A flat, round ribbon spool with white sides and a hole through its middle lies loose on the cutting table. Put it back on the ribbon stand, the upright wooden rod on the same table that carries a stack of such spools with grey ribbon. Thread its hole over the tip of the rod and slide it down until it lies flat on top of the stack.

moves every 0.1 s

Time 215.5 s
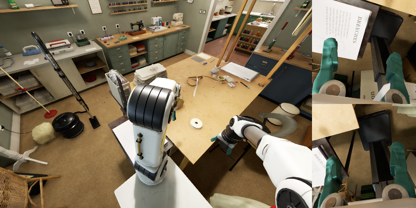C546 R586642316500600500563500423072e562551252 L522634360500600500564500423072e501543295

R500499498 L500499498
R500501498 L500501498
R500508498e500508500 L500507498e500508500
R499516498e500517500 L499515498e500517499
R499522498e500522500 L499522498e500522500
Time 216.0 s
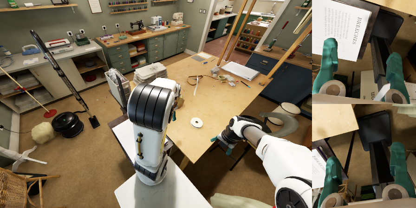C546 R586642316500600500563500423072e562550252 L522635360500600500563500423072e501541296

R500525499e500523502 L500525499e501522502
R500525499e500523502 L500525499e501522502
R500522499e500522500 L500522498e500522500
R499520498e500521499 L500520498e500522499
R499519498e500521499 L499519498e499521499
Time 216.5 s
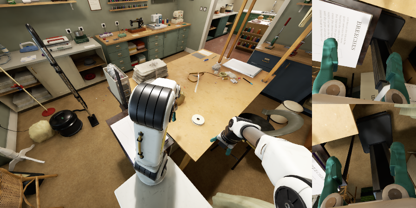C546 R586644316500600500563500423072e562550252 L522636360500600500563500423072e501542296

R500520498e500521500 L499520498e500521500
R500519498e500521500 L500519498e500521499
R500515499e499520497 L500514499e498521497
Re499512497 L500506499e498513497
hold
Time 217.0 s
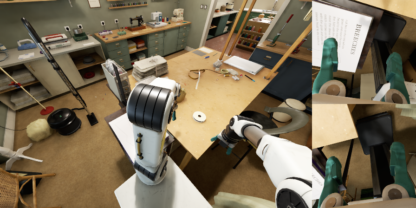C546 R586641316500600500563500423072e562551251 L522634360500600500564500423072e501543295

hold
hold
hold
R500500498
R504499497501501500500 L503502502502502500500
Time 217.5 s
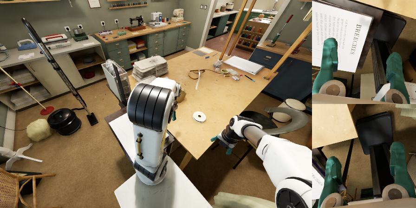C546 R586642316500600500563500423072e562551252 L522634360500600500564500423072e501543295

R513496497503503499500 L510507509504505499500
R523493497505506498500 L519513517507508497500
R532491496507509497500 L527518524510511496500
R538490494508510497500 L533520527512513496500
R539489492508510496500 L536520528514513495500
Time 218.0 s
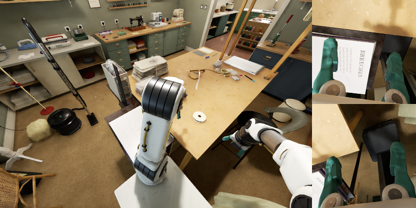C546 R601638314504599510552506415072e564550249 L535643372506599514549510413072e507545304

R539488490508511495500 L537518527515513495500
R539488489508511495500 L537516526515513495500
R539488487507510495500 L539514525515513494500
R539489486507510495500 L541513524515513494500
R539489484507511495500 L542511523515512494500
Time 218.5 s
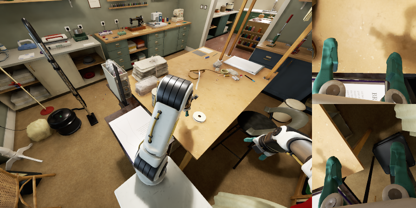C546 R622632309516596522536515408072e567548244 L555652387520591535529529409072e516551316

R538489482507511494500 L542509521515512494500
R537489481506510494500 L542507519516512493500
R534489481506509494500 L543505517516511493500
R529491483505508495500 L541506516517510495500
R522493485504506496500 L538508517518508499500
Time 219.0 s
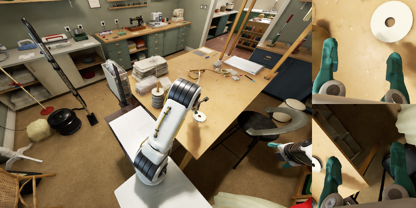C546 R640627300529592528522522405072e569547240 L577656397536577553515551416072e526559324

R515495490503504497500 L531510518518505503500
R507497495 L523511518517502507500
L517510517517500509500
R499499499 L515509516518498510500
L514506514518497511500
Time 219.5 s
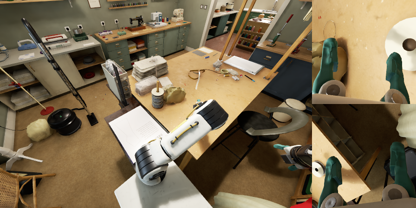C546 R642626299531591529520523405072e569547239 L587663407526563573504575434072e550576316

L515503512518497510500
L516502511518496509500
L516504509518496509500
L515509505515497507500
L510517500510499503500
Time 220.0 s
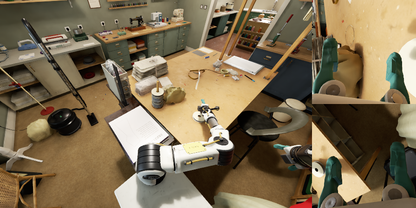C546 R642627299531591529520523405072e569547239 L595667412514545588494590456072e565609299

L504518499505500501500
L500510500
hold
R499499499
hold
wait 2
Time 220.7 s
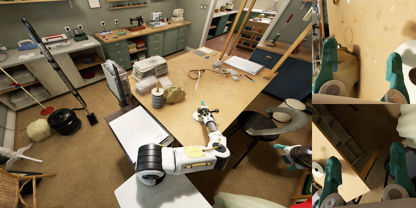C546 R642627299531591529520523405072e569547239 L596671412514542590494591458072e565619297

L498498499
R498498499
hold
hold
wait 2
L499500499
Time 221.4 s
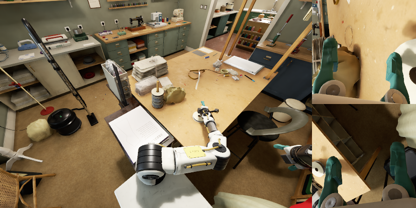C546 R642626298531591529520523405072e569547239 L595671412514542590494591458072e565619297

L499502499
L499503499
L499503499
L499503500
L499503500
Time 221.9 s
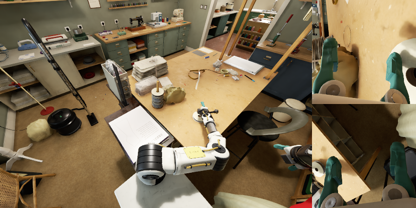C546 R642626298531591529520523405072e569547239 L596673412514542590494591458072e565621297

L498503500
L499503499
L499504499
L499504499
L499504499
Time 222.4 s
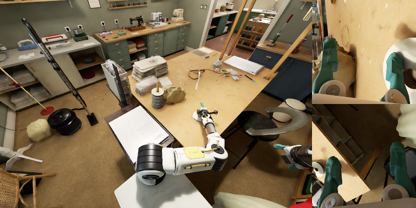C546 R642626298531591529520523405072e569547239 L595675412514542590494591458072e564623297

L499499499
hold
hold
L499499500
hold
hold
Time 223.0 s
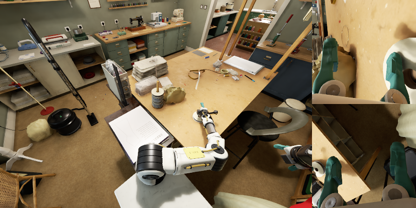C546 R642626298531591529520523405072e569547239 L595675412514542590494591458072e564623297

hold
hold
Le500498502
hold
Le501496505
hold
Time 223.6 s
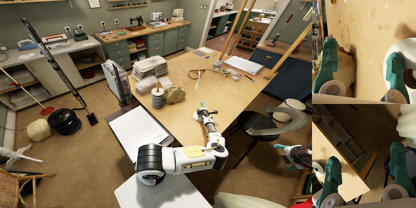C546 R642626298531591529520523405072e569547239 L595675412514542590494591458072e564621298

Le500496503
hold
Le500494503
hold
hold
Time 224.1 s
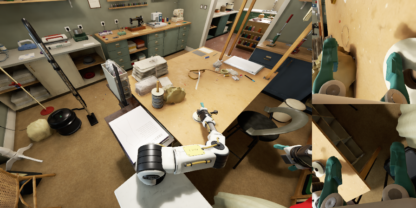C546 R642626298531591529520523405072e569547239 L595675412514542590494591458072e565619299

Le500493504
hold
L500501500
L499502496
L499502488
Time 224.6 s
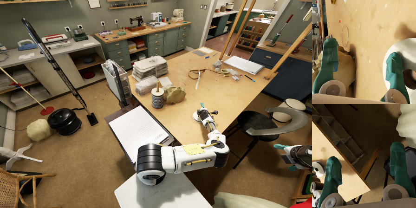C546 R642626298531591529520523405072e569547239 L595675411514542590494591459071e565618299

L499501479
L499501470
L498501463
L498501458
L498501455
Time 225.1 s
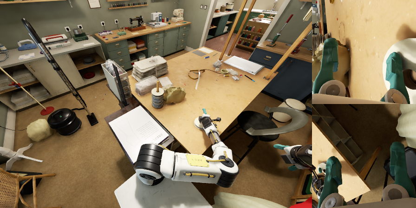C546 R642626299531591529520523405072e569547239 L595675394514542590494591459071e565618283

L498501455
L497501455
L498501455
L498501455
L498502455
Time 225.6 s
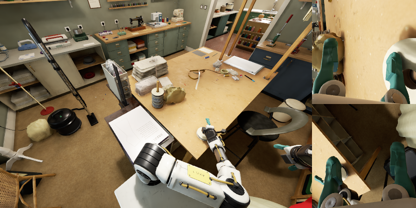C546 R642626299531591529520523405072e569547240 L595675371514542590494591459071e561614264

L498501457
L498501461
L498501466e491484485
L498502474e494484491
L499498479500499500500e497485497
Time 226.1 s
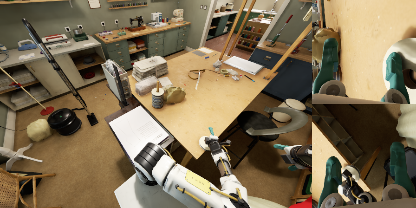C546 R642626299531591529520523405072e569547240 L595675353514542590494591459071e556607253

L499490482502497501500e496484496
L500485479504495501500e494483494
L500489471508492500500e496487497
L500495464512489500500e498497498
L501497461513487501500e500504499
